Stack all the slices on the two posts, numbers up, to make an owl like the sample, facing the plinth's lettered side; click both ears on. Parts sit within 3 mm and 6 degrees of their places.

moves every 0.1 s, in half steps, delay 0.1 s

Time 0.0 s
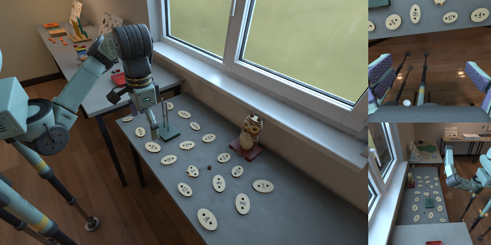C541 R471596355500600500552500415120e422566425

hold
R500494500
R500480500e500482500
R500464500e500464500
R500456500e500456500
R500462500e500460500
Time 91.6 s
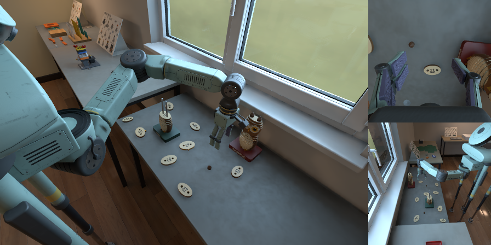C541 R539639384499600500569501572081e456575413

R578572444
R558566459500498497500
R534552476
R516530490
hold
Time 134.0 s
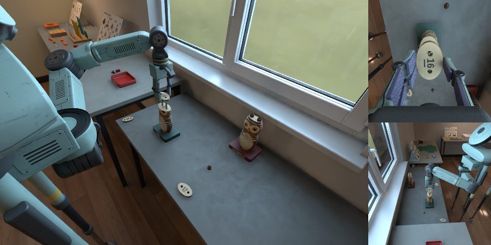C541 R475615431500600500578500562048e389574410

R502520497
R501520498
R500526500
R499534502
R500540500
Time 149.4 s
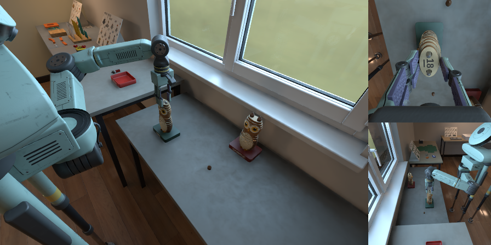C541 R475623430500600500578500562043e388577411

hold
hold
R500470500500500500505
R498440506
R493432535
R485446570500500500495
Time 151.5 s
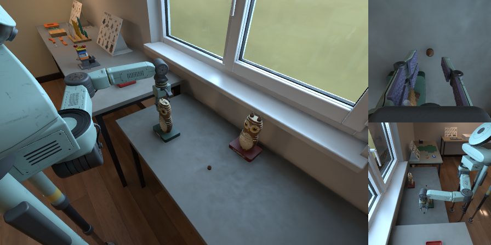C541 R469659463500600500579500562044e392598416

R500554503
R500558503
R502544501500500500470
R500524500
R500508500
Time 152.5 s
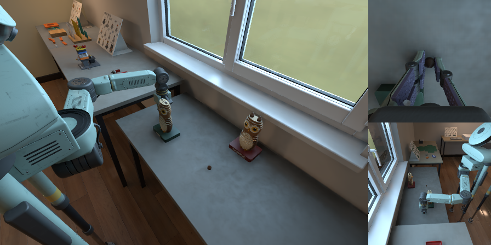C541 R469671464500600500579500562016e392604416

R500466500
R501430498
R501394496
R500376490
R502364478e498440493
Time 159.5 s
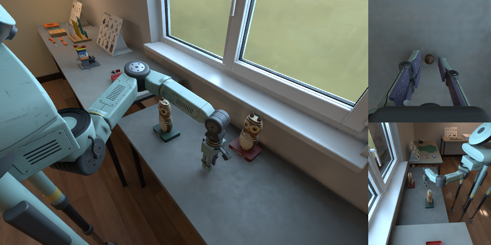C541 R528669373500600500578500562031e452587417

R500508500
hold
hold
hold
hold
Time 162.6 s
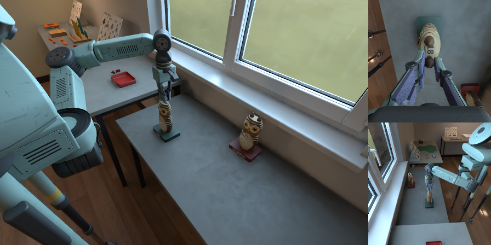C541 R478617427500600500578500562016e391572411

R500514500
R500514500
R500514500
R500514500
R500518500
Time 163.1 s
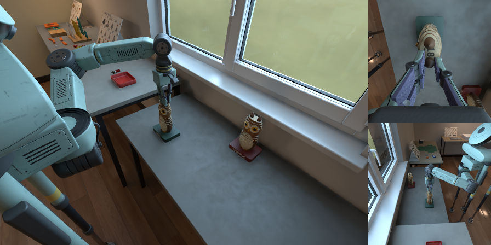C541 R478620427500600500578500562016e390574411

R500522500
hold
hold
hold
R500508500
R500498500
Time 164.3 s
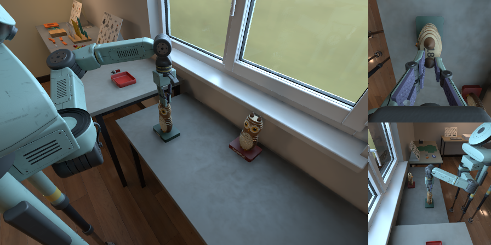C541 R478620427500600500578500562018e390574411

R500502500
hold
hold
hold
R498462499500500500540
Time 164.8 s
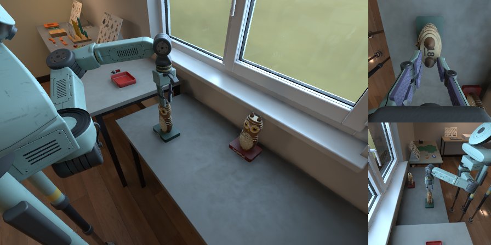C541 R478620427500600500578500562028e390574411

R496424492500500500540
R479402465500500500540
R465408439500500500540
R461434430500500500540
R466464440500500500540
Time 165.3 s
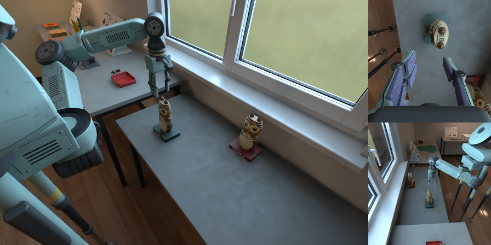C541 R473600418501600500578499562055e388566406

R479488465499500502540
R492498488499500502532
hold
hold
hold
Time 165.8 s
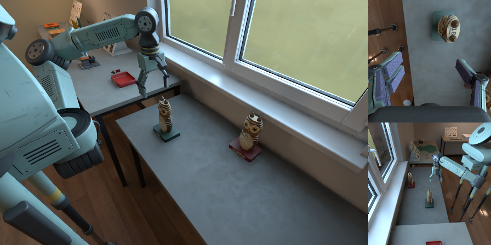C541 R469597411500600501578499562095e383563403

hold
hold
hold
hold
hold
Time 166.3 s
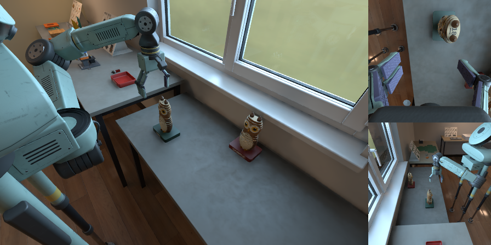C541 R469597411500600500578500562100e383563403

hold
hold
hold
hold
hold
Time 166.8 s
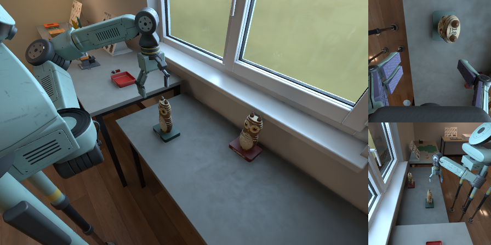C541 R469597411500600500578500562100e383563403

done
